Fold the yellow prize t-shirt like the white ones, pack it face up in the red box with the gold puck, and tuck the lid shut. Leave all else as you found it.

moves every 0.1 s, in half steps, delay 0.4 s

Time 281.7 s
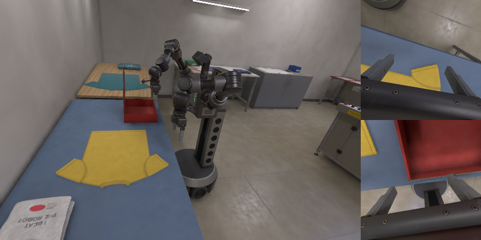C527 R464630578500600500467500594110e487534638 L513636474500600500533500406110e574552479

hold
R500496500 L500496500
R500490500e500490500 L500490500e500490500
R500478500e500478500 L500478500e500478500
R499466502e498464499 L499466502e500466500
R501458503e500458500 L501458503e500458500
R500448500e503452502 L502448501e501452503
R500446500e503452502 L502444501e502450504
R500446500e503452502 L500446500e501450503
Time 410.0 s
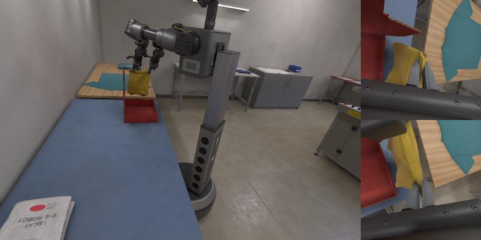C527 R439597654459585533484458589007e494507676 L406597646462586534483457589008e428510567

R501522503501500503500 L501522503500500504500
R499526502 L499528502500500504500
R500534500500498504500 L499534502499500506500
R500536500500498504500 L500536500499498506500
R503538495 L502536497499498506500
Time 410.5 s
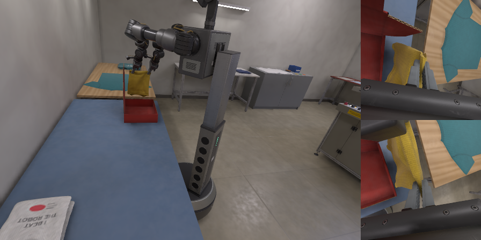C527 R439599655459585533484457589007e494508676 L406599646461586534484457589008e429511568

R504534490499500502500 L502534489
R506532478e491524485 L505534477
R507528469e486520477 L507530466
R510524461e483518471 L509524463e487504480
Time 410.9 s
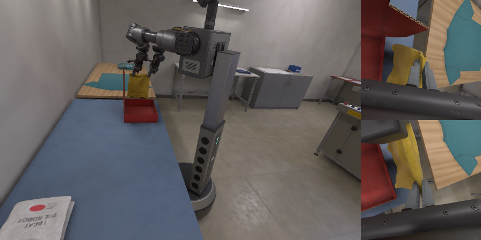C527 R439606655456584533485457589007e494513677 L406606646458584533485458589008e430516570

R509520463502500501500e483518471 L509522463
R511516462e482514472 L509516463
R511516462 L510516461
R511514460 L511514460
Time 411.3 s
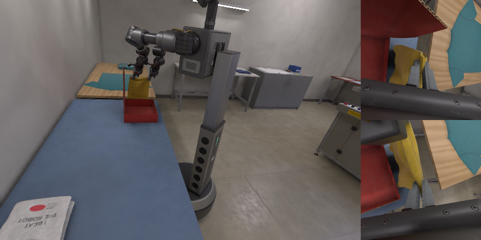C527 R440612651456584532485458589007e493518674 L407612642456584532485458589008e429520568

R510514457 L510516457
R511516455500500500500 L510516457
R510518457 L509518459
R510518461498500499500 L510518461
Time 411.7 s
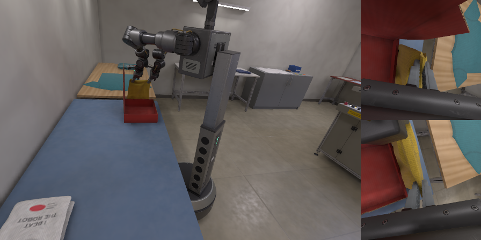C527 R442616643456584532485457589007e490522668 L409616635456584533485458589008e426520564

R510520464 L509520463497500501500
R510522464496500500500 L509522463496500500500
R510522464 L509524463496498500500
R509524463496498500500 L509526463496498500500
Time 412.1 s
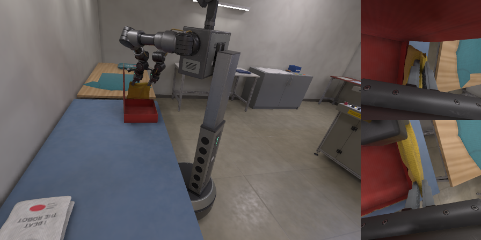C527 R443619636456584532485457589007e487526662 L411619627457584533485458589008e423522559

R510526461e492516471 L509526463
R509526463497498498500 L509526463497500498500
R510526464 L509526463497500498500e490528470
R509524466496500500500 L509526466e492530471
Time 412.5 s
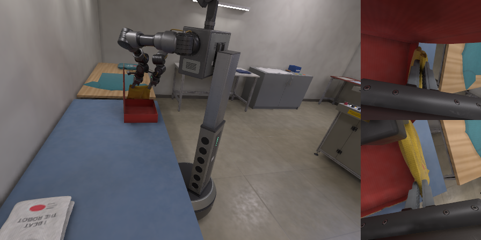C527 R446624628456585530485460590007e485530657 L413624619457585530484460590008e421524555

R509524466 L507526466497498501500e493526477
R509526466496500500500 L508526468496498500500
R509528466 L508528468
R509528466498498499500 L508528468496500500500
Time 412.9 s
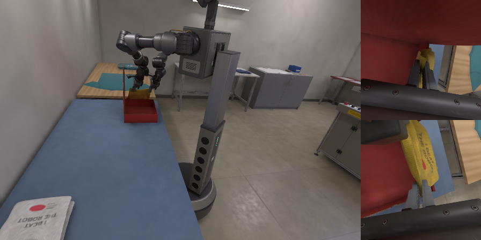C527 R447629620457586528483462591007e484534651 L415629612458586528484462591008e420527551

R509528466498498499500e506534483 L508530465e496528476
R508524472e510538492 L507526469498500499500e496532472
R507522476497500501500e510536495 L506522475498498499500e496530472
R504516482497500501500e506524494 L504516482
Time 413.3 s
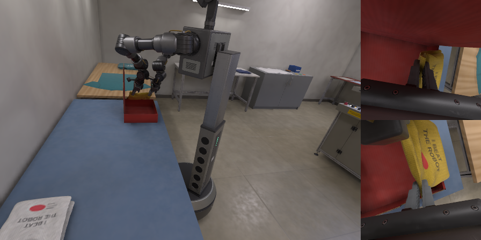C527 R449634614457586526483464592007e484539647 L416634605458587526483464592008e419532547

R504512486 L503512488
R502506492 L502508492
hold
hold
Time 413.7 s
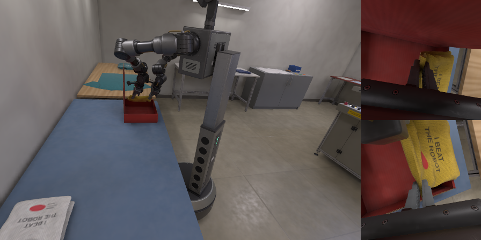C527 R450639608457587524483466592007e485546644 L418639600458587524482466592008e418537542

hold
hold
hold
hold
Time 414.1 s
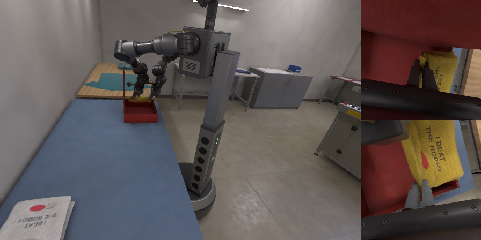C527 R450640607457587524483466593007e486548642 L418640598458588524482466592008e418539541

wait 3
R502502497 L500502496
R504506490498498499500 L502506492498500499500
R505512484 L505512484
R505514480498500499500e509524494 L505516480497500501500
R507518474498500499500e513536494 L507520474497500501500
R509522470496500500500 L507522469496500500500
R509524470e514536490 L507524469
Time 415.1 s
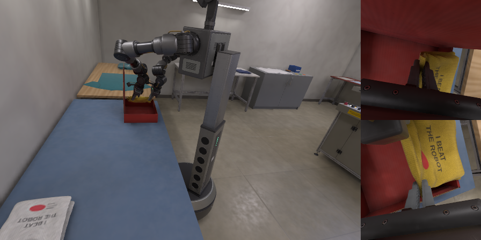C527 R451641606457587523482467593007e486548642 L418641598458588524482466592008e418539540

R509522470496498500500e515536491 L506524471497498498500e500524477
R509522470e514532490 L508524472496498500500e500532469
R508522472496500500500e510524487 L508522472496498500500e502530473
R507520474496500500500e514528490 L507520474
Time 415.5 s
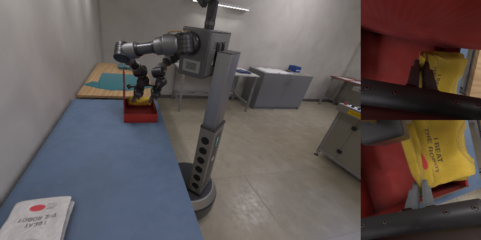C527 R452645601458588522482468593007e488554640 L419645593458588522482468593008e418542538

R509520475e518534494 L507520474496500500500
R509522475496498500500e516530493 L508522472494500499500
R509524470494498499500e516528493 L508524472494498499500
R508526468492498498500e519532495 L507526469494498499500
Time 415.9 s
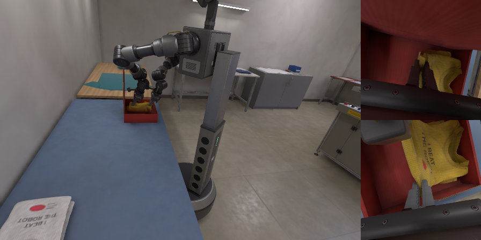C527 R453649596458589520481470594007e490560638 L421649588459589520481471594008e418547534

R508524468492498498500 L507526469492498498500
R509524470492498498500 L508526468492498498500
R508522472491498499500 L509524470492498498500
R509524475491498499500 L507524474491498499500
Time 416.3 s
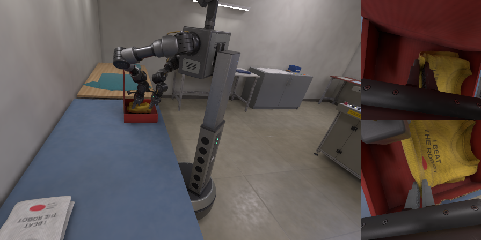C527 R455654590459590516480474594007e493566636 L422654582460590516480474595008e419549531

R509524475491498499500 L506522475491498499500
R510526473490498496500e514518497 L507526474489498498500e508522491
R509526470490498496500e520526498 L506526471490498496500e510528480
R507522474490498496500 L507524474490498496500e509526485
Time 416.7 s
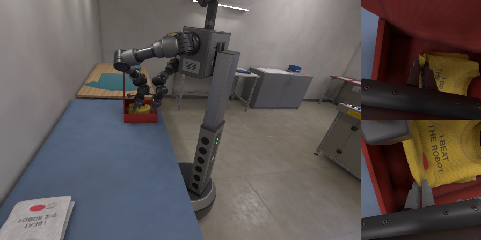C527 R456659584460591511479479596007e496570634 L424659576461591511479479595008e420552530

R506518478491498499500 L506520478492500498500
R503512488 L504514486494500499500
R504510493496498500500 L502510492496500500500
hold
